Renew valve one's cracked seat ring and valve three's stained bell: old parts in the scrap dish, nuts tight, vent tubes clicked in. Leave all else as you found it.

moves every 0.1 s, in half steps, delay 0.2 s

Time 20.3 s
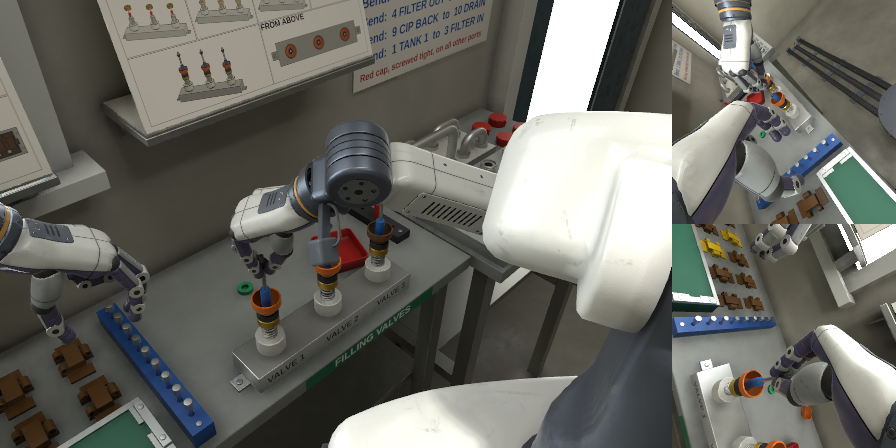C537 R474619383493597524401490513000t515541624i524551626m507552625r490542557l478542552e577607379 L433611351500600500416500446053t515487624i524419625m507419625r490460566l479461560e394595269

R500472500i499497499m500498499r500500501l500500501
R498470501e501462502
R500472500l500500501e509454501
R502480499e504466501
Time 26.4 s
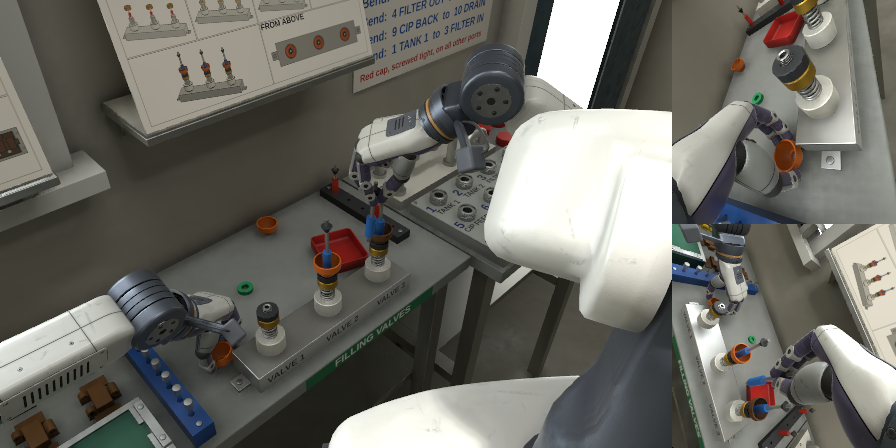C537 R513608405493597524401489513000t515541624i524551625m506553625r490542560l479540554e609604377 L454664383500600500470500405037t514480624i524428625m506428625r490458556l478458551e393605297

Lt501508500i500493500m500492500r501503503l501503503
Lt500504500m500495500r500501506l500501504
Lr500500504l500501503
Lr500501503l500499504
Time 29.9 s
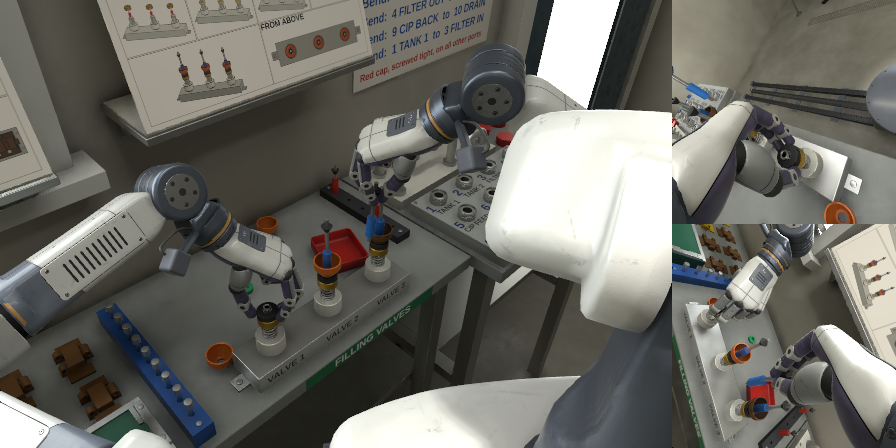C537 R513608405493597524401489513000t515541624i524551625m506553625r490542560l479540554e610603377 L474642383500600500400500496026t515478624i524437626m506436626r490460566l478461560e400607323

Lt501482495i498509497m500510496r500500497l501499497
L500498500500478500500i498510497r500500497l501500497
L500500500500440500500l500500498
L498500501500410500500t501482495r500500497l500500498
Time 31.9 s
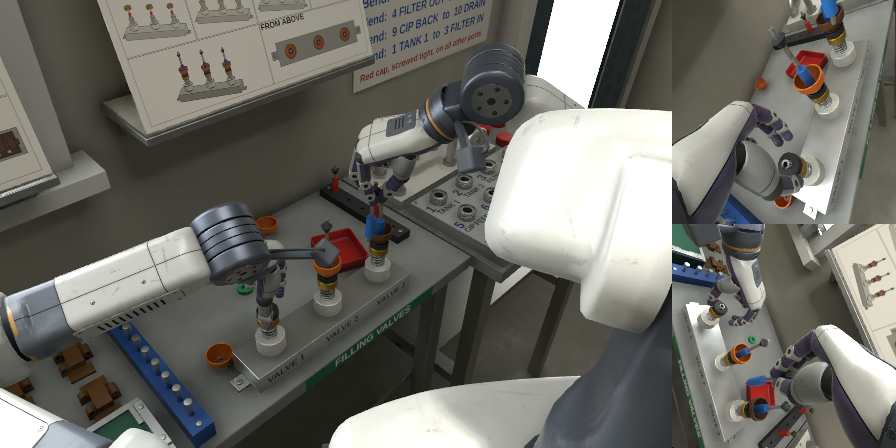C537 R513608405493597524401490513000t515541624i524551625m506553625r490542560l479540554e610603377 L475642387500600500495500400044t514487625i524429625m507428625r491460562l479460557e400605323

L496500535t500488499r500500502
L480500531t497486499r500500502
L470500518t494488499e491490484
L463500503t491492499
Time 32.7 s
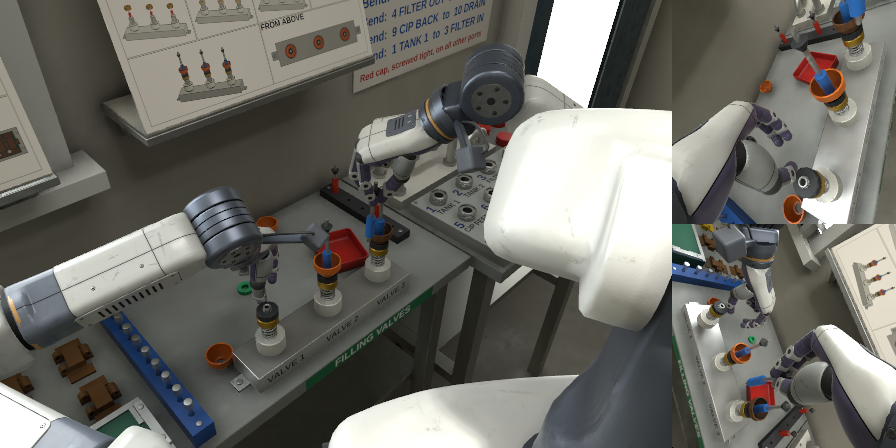C537 R513608405493597524401489513000t515541624i524551625m506553625r490542560l479540554e610603377 L471641393500600500496500400027t513470622i523428625m507428625r491460565l479461559e401605324

L519500473t502509502
L528500483t504509502
L536500495t507507502
L535498510t510503501
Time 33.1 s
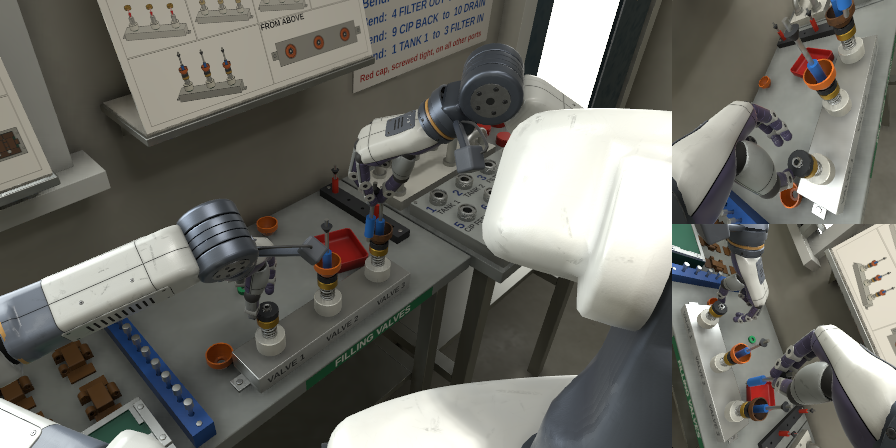C537 R512608405493597524401490513000t515541624i524551625m506553625r490542560l479540554e610603377 L472641387500600500495500400036t507479623i523428625m507428625r491460565l479461559e399604321

L527498525t511499501
L512500534t509494500
L496500535t505490499
L482500529t501488499
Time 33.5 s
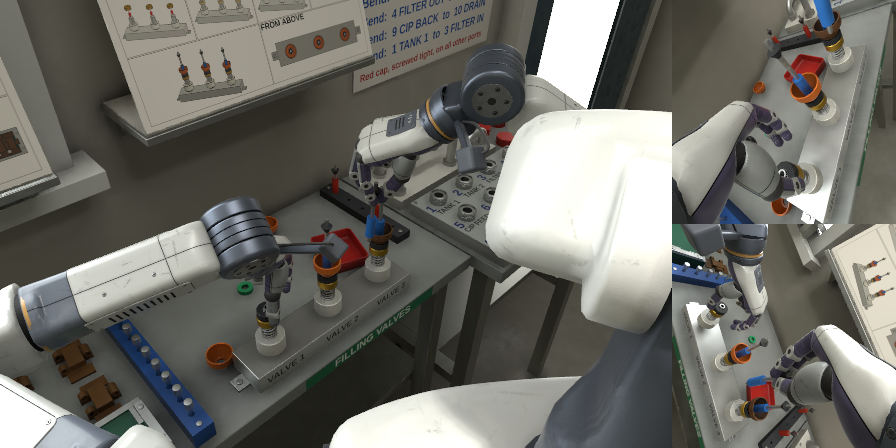C537 R513608405493597524401489513000t515541624i524551625m506553625r490542560l479540554e610603377 L478641390500600500495500400047t518490625i523428625m507428625r491460565l479461559e403605328

L470498520t497488499
L464500507t494491499
L465502490t492497500
L472504477t490502501
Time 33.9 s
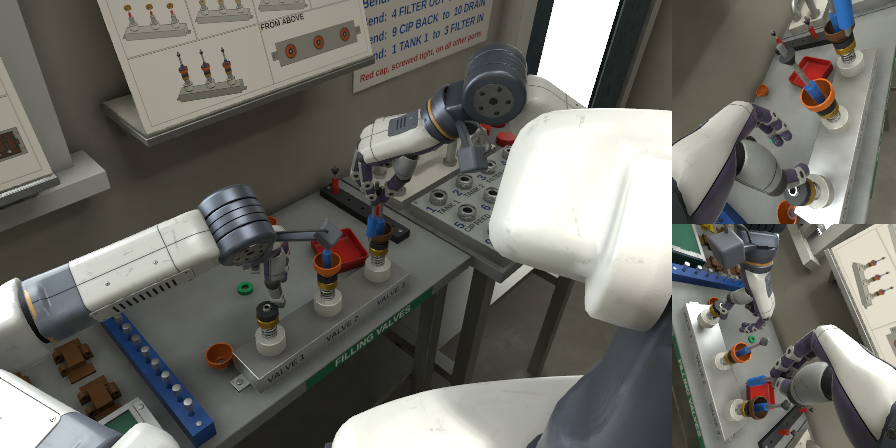C537 R513608405493597524401489513000t515541624i524551625m506553625r490542560l479540554e610603377 L475641394500600500496500400033t526476624i523428625m507428625r491460565l479461559e402605328

L486504469t488508502
L504504465t490513502
L520502469t494517502
L525502480t500517502
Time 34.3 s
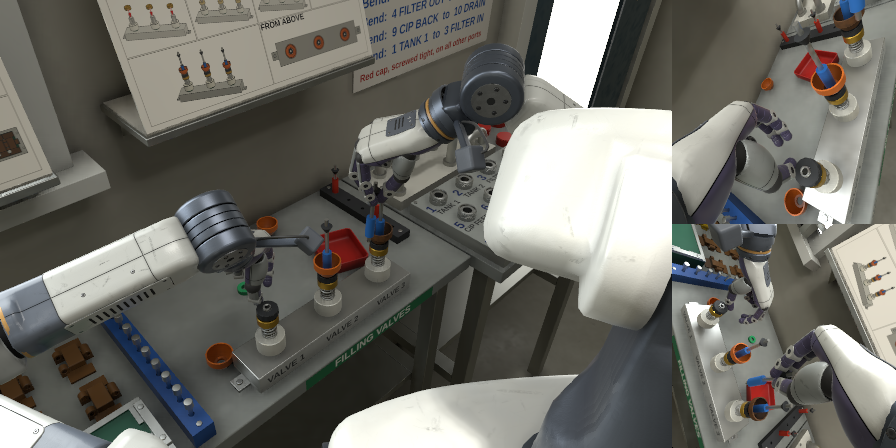C537 R513608405493597524401490513000t515541624i524551625m506553625r490542560l479540554e610603377 L470641389500600500496500400026t510469622i523428625m507428625r491460565l479461559e399605321

L520500490t505513502
L510500497t508507501
Lt507501501
Lt504493500
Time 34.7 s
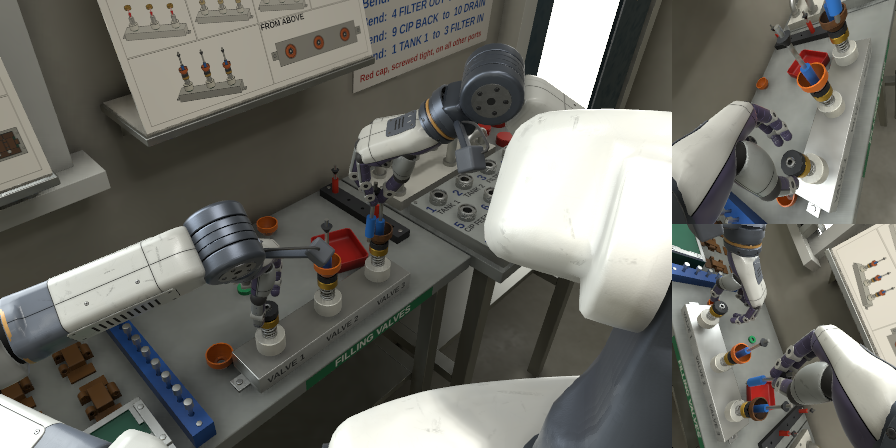C537 R513608405493597524401489513000t515541624i524551625m506553625r490542560l479540554e610603377 L474641387500600500495500400044t510487625i523428625m507428625r491460565l479461559e400605322

Lt502491499
Lt501491499
L503500503t501491499
L515500508t501491499
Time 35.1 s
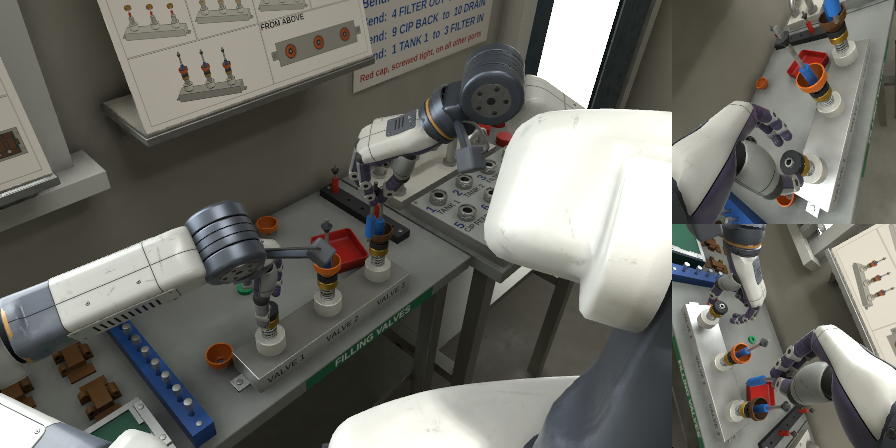C537 R513608405493597524401489513000t515541624i524551625m506553625r490542560l479540554e610603377 L474641386500600500495500400042t514485625i523428625m507428625r491460565l479461559e400605322

L524498516t501490499e513496529
L523498526t503488499
L512498534t503486499
L497500537t500484498
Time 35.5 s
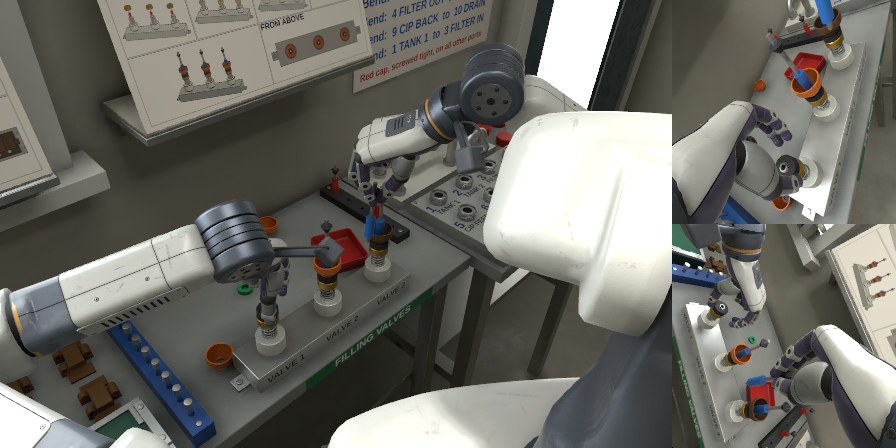C537 R513608405493597524401490513000t515541624i524551625m506553625r490542560l479540554e610603377 L477641387500600500495500400043t514486625i523428625m507428625r491460565l479461559e401605325

L481500533t497486498
L470500520
L466500504t496499500
L471498488t499507501
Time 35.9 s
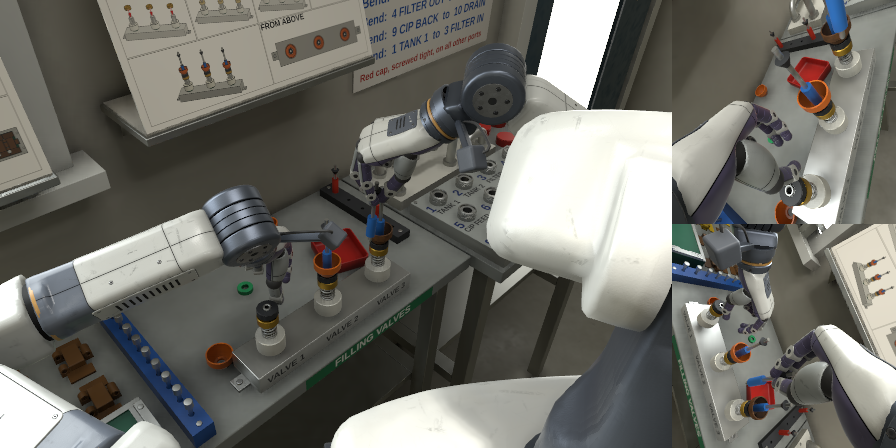C537 R513608406493597524401489513000t515541624i524551625m506553625r490542560l479540554e610603377 L476641394500600500495500400027t517470623i523428625m507428625r491460565l479461559e403605329

L479498479t499509501
L491500471t500510501
L503502468t500512502
L518502469t502513502
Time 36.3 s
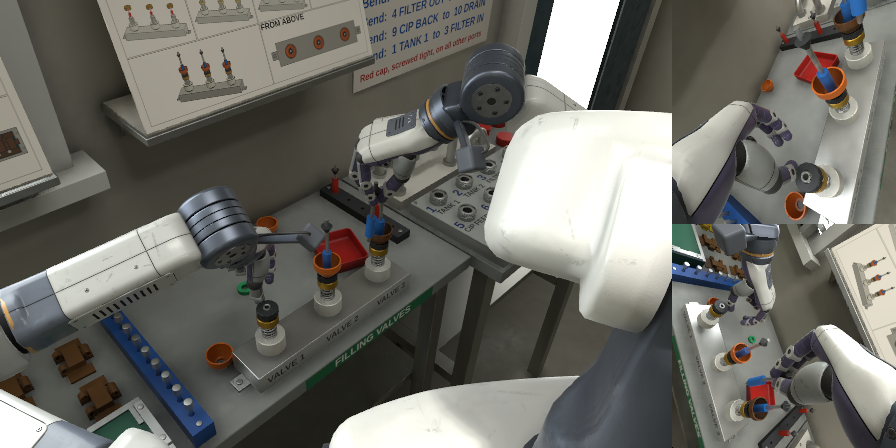C537 R513608405493597524401489513000t515541624i524551625m506553625r490542560l479540554e610603377 L470640392500600500496500400027t514470623i523428625m507428625r491460565l479461559e400604323

L531502478t504513502
L537502493t508510501
L536500510t510504501
L526500523t509498501
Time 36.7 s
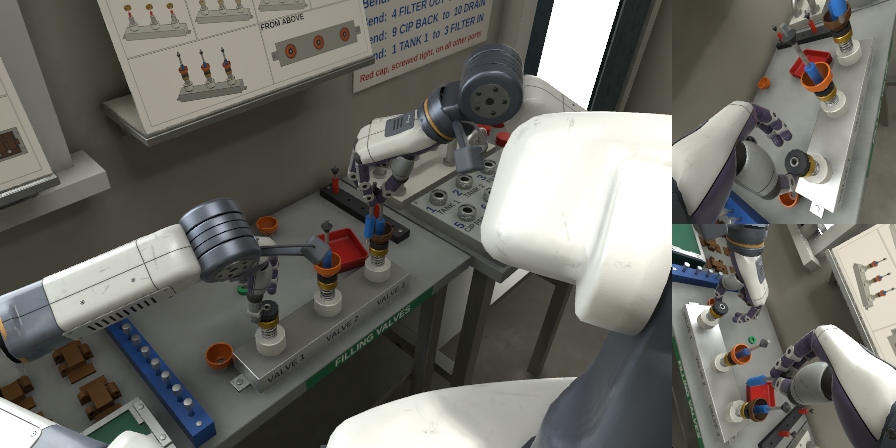C537 R512608405493597524401490513000t515541624i524551625m506553625r490542560l479540554e610603377 L473641387500600500495500400041t509484624i523428625m507428625r491460565l479461559e399605321

L514500531t506493500
L499500532t503489500
L486500529t500487499
L472500519t496487499
